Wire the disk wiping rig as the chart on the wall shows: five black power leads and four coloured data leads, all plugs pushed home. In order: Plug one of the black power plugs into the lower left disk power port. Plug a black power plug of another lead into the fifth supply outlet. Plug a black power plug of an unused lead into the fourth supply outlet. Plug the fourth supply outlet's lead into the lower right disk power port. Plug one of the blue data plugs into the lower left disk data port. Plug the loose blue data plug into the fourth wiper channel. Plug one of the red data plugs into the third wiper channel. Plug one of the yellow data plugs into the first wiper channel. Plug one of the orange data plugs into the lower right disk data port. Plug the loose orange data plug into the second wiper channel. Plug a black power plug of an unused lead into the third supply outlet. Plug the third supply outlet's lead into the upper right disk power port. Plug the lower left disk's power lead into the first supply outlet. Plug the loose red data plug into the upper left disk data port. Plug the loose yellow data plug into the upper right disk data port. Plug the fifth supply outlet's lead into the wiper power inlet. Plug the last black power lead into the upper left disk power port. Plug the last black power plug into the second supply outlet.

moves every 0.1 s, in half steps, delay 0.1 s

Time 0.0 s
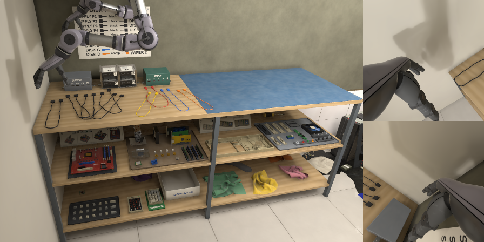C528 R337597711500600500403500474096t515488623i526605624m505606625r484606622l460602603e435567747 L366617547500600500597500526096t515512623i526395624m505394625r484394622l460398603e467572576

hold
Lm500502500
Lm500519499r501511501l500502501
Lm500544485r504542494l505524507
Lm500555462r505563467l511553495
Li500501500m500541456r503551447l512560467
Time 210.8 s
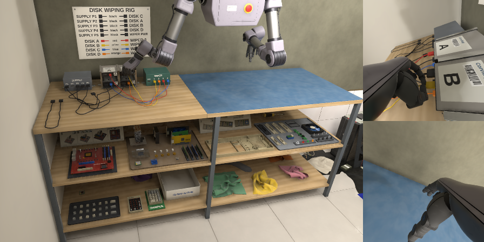C528 R626637747500600500508500600096t515488623i526605624m505606625r484606622l460602603e637607646 L420660700489598518577497564000t515460608i521449610m505455563r488457556l472460551e482607636

L498498503
L499500497
L503502492
L503502492
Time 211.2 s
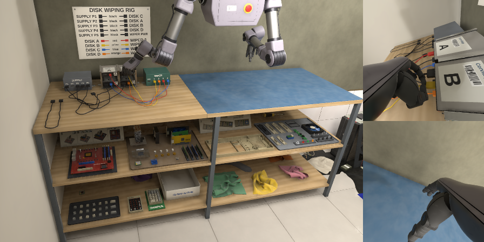C528 R625637748500600500509500600096t515488623i526605624m505606625r484606622l460602603e637607646 L420660700489597520577496563000t515460608i521450610m505455563r488457556l472460551e482607634

Lt501495497i500507496
Lt501494496i499508495
Lt501493496
L501500498t501491496i499509494
L500500507
L499500513
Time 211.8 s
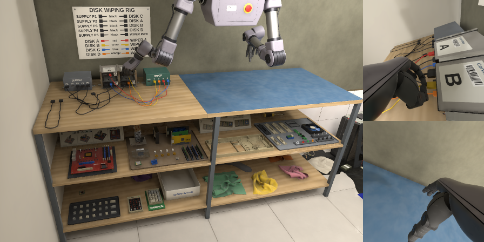C528 R625636748500600500509500600096t515488623i526605624m505606625r484606622l460602603e637607646 L420660700489597520578496563000t515461608i521450610m505455563r488457556l472460551e482607633

L499498513t501493496i499508495
Lt501492496i499509494
hold
hold
L498498518
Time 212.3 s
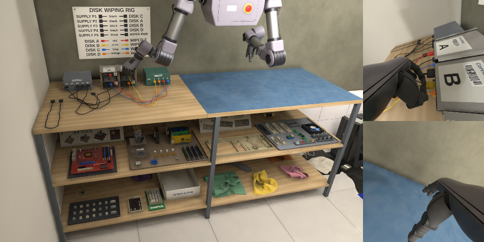C528 R625637748500600500509500600096t515488623i526605624m505606625r484606622l460602603e637607646 L420660700489598519577496563000t515460609i521450610m505455563r488457556l472460551e482607635

L497498524
L497492524
L495488523
L494492525
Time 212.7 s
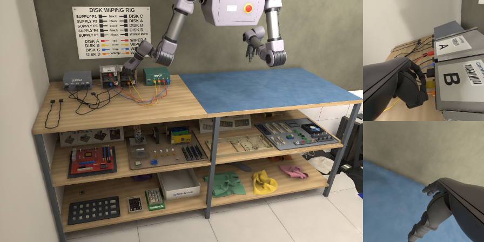C528 R626637747500600500508500600096t515488623i526605624m505606625r484606622l460602603e637607646 L420660701489598518577497564000t515460608i521449610m505455563r488457556l472460551e482607636

L493496526
L495494527
L494492525
L495494516
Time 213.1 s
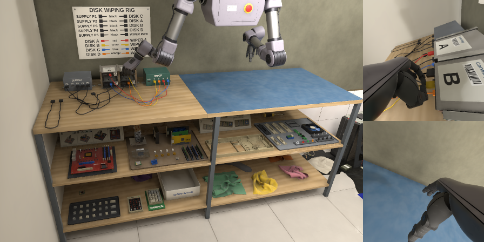C528 R626637747500600500509500600096t515488623i526605624m505606625r484606622l460602603e637607646 L420661701489598518577497564000t515460608i521449610m505455563r488457556l472460551e482607636

L498496503
L499498497
L500500493
L501500494
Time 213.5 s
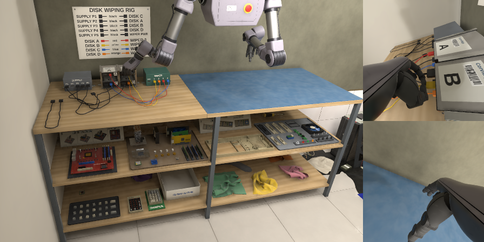C528 R625636748500600500509500600096t515488623i526605624m505606625r484606622l460602603e637607646 L420660700489597520578496563000t515460609i521450610m505455563r488457556l472460551e482607634

Lt501494497i500507496
Lt501493496i499508495
Li499508494
Lt501492496
L501502494t501495497i500504496m500500502r500501502l500500502
Lt500502499i500496499m500501507r500502506l500501504
Lt500507500i501490500m500501507l500501504
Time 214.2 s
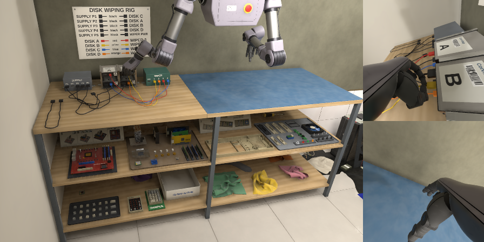C528 R625636749500600500509500600096t515488623i526605624m505606625r484606622l460602603e637607646 L420660700489597520578496563000t515461609i521450610m505455563r488458556l472460551e482607633

Lt500507500i501489500m500500506r500501506l501502506
Lt500506500m500500506r500501505l500501504
Lt500502500i500497500m500500504l500501504
Lr500500502
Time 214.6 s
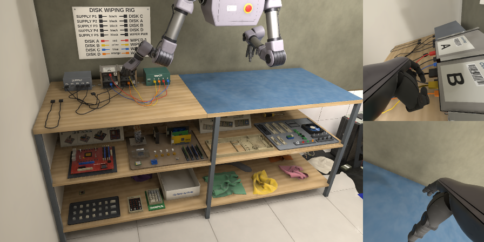C528 R625637748500600500509500600096t515488623i526605624m505606625r484606622l460602603e637607646 L420660699489597520577496563004t515467608i522440609m505456572r489460564l473462558e482607632

L500498500l500500501
L500482496i500500501
L497470486
L481476477500498500500
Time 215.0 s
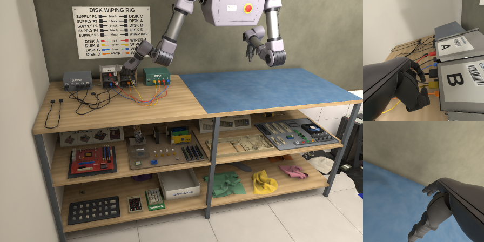C528 R625636748500600500509500600096t515488623i526605624m505606625r484606622l460602603e637607646 L421659699489597520577496563005t516468608i522439609m505456574r489460566l473462560e481606631

L465490469498496499500
L444502458498494499500
L428510449498492499500
L423512445498492499500
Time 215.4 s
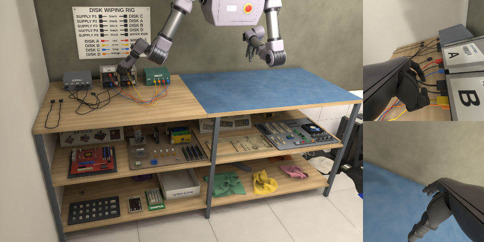C528 R625636748500600500509500600096t515488623i526605624m505606625r484606622l460602603e637607646 L413656692489598519576496565005t516468608i522439610m505456574r489460566l473462560e472601625

L424514448498492499500
L420514446496492500500
L423512445496492500500
L425516446497490501500
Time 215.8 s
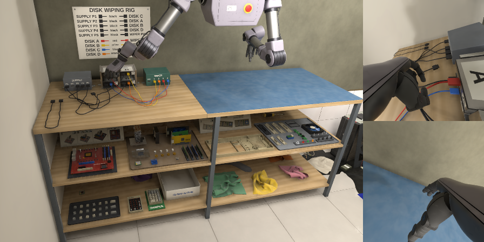C528 R625637748500600500509500600096t515488623i526605624m505606625r484606622l460602603e637607646 L396659680489598516571497570005t516468608i522439610m505456574r489460566l473462560e461592621

L428522449498490499500
L439534458498492499500
L448542466497494501500
L466542475497494501500
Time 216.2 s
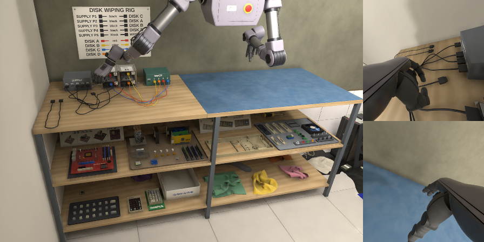C528 R625637748500600500509500600096t515488623i526605624m505606625r484606622l460602603e637607646 L380664669489598514566497575005t516468608i522439610m505456574r489460566l473462560e456589624

L477534484
L488520493
hold
hold
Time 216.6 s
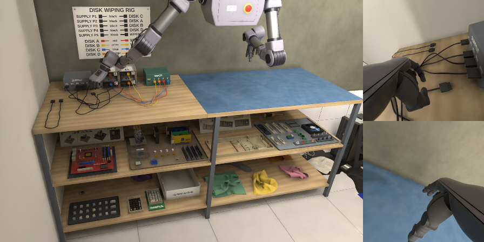C528 R625636748500600500509500600096t515488623i526605624m505606625r484606622l460602603e637607646 L374672665488599513564498576005t516468608i522439610m505456574r489460566l473462560e457592631

hold
hold
L487504513500502500500
L474510524500504500500
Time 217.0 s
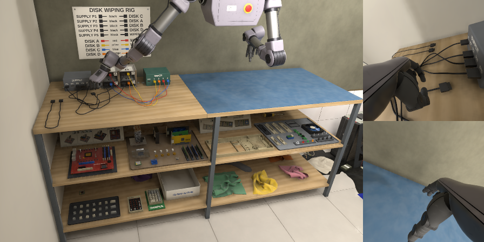C528 R625637748500600500509500600096t515488623i526605624m505606625r484606622l460602603e637607646 L375672665488599512565498576005t516468608i522439610m505456574r489460566l473462560e457592631

L475524525
L487536513
L500540504
L500536500
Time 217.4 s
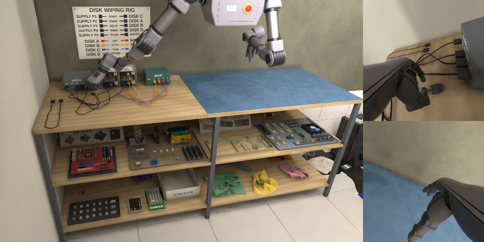C528 R625636748500600500509500600096t515488623i526605624m505606625r484606622l460602603e637607646 L370675669489599513566498575005t516468608i522439610m505456574r489460566l473462560e457594645

L498530499
L500526500
L502516501
L502504501
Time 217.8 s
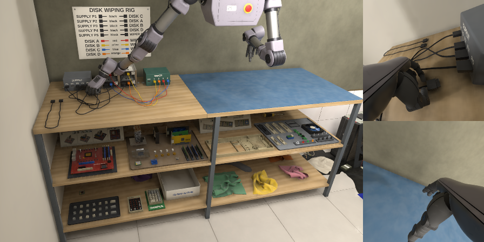C528 R625637748500600500509500600096t515488623i526605624m505606625r484606622l460602603e637607646 L370684669489599513566498575005t516468608i522439610m505456574r489460566l473462560e458593656

hold
hold
Lt500499500i500502500
Lt500495500i500505500
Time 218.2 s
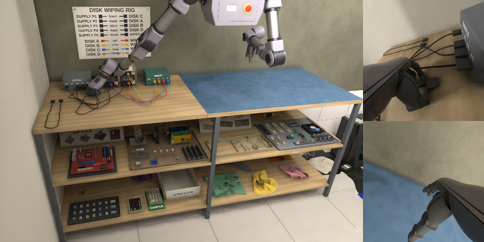C528 R625637748500600500509500600096t515488623i526605624m505606625r484606622l460602603e637607646 L370684669488599513566498575005t516468608i522439610m505456574r489460566l473462560e458593657

Li500505500
Li500505500
Lt500497500i500505500
Lt500497500i500505500
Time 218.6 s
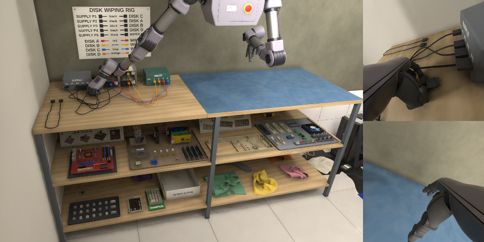C528 R625637748500600500509500600096t515488623i526605624m505606625r484606622l460602603e637607646 L370684669488599513566498575000t516463608i522445610m505456574r489460566l473462560e458593657

Lt500497500i500505499
L500500500500502500500t500496500i500505499
Li500506498
Lt500498499i500503498
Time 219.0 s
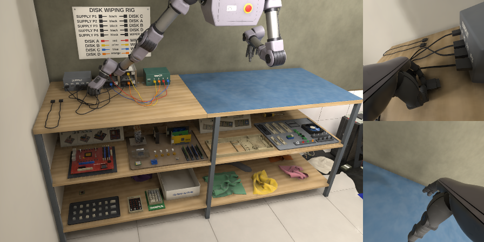C528 R625637748500600500509500600096t515488623i526605624m505606625r484606622l460602603e637607646 L370684669488599513566498575000t516462609i521449611m505456574r489460566l473462560e458594657

L501502498t501494497i500506496m500500498r500500498l500500498
Lt501491495i499508494m500500497r500500497
Li499509494m500500497l500500497
Lt501492496i500508495m500500497r500500497
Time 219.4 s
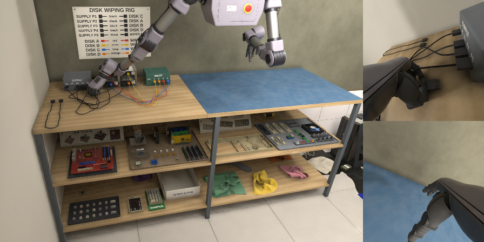C528 R625637748500600500509500600096t515488623i526605624m505606625r484606622l460602603e637607646 L370684669488599513567498575000t516462608i521450610m505456572r489460564l473462558e458594656

Lt500495498i499505497m500500497r500500497l500500498
Lt500496498i500504497m500500497l500500498
Lm500500497r500500497l500500498
Lm500500497r500499498l500500498
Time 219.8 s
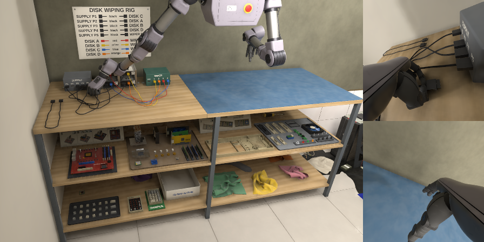C528 R625637748500600500509500600096t515488623i526605624m505606625r484606622l460602603e637607646 L370684669488599513566498575000t516462608i521449610m505456569r489460561l473462556e458594657

L500498500l500499498
L499484502r500499499
L499466502r500499499
L500452504500498500500l500499499
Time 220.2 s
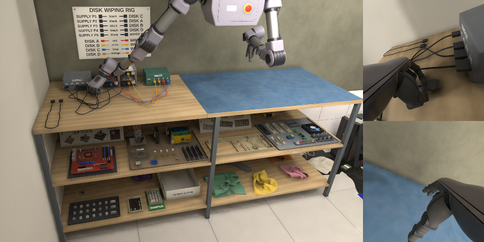C528 R625636748500600500509500600096t515488623i526605624m505606625r484606622l460602603e637607646 L370682669488598513566498575000t516462608i521449610m505456566r488459558l473461553e458594654

L504444512500496500500t500495498i499505497m500499499
L507430523500494500500t501494497i500506496m500499498r500499499l500499499
L508416529501494498500t501493497i500507496l500499499
L511410528501496498500i500508495m500500498r500499498
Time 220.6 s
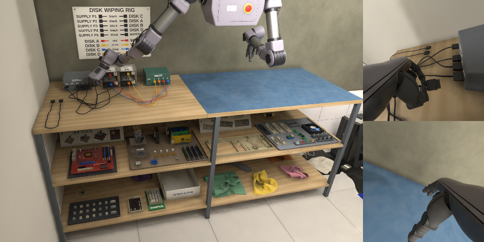C528 R625636748500600500509500600096t515488623i526605624m505606625r484606622l460602603e637607646 L371670672487598512564499577000t516462608i521449610m505455565r488458558l472461552e457593641

L516408527t501492496
L525412525498506499500t501491496i499509495l500500499
L531414526501512498500
L544422525501516498500
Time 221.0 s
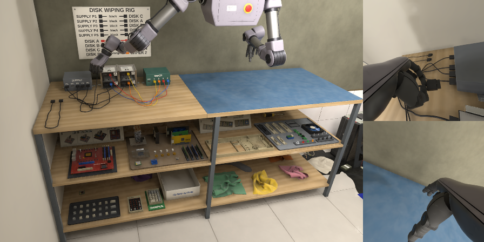C528 R625636748500600500509500600096t515488623i526605624m505606625r484606622l460602603e637607646 L376648679487598512565499576000t516462608i521450610m505455563r488457556l472460551e451586630

L555438522499516497500
L571458523499518497500
L581474522499520497500
L589486520499520497500
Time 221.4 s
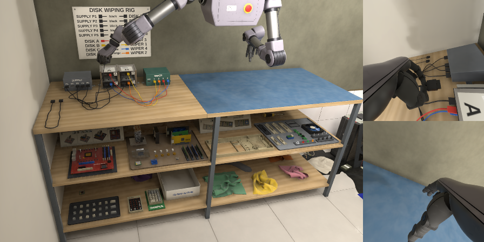C528 R625637748500600500509500600096t515488623i526605624m505606625r484606622l460602603e637607646 L389636683489598514575499567000t516462609i521450610m505455563r488457556l472460551e445574619

L592492522501520498500
L594494523501520498500
L597496522500520500500
L597498522500520500500
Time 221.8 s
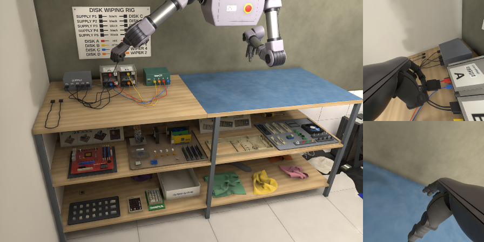C528 R625637748500600500509500600096t515488623i526605624m505606625r484606622l460602603e637607646 L410634688492598515584499555000t516462609i521450610m505455563r488457556l472460551e449577614

L597500522501520498500
L597502522500516500500
L594506523500510500500
L593510525500508500500
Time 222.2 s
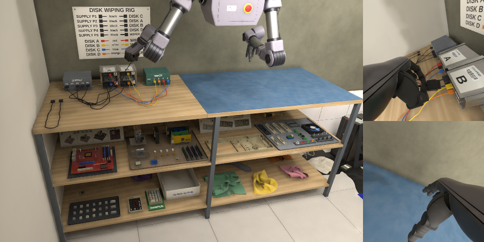C528 R625637748500600500509500600096t515488623i526605624m505606625r484606622l460602603e637607646 L431634692493598516590499543000t516462609i521450610m505455563r488457556l472460551e470596615

L589516524500508500500
L576530521
L561546519500500500500
L544566513500492500500t501492496i500507495
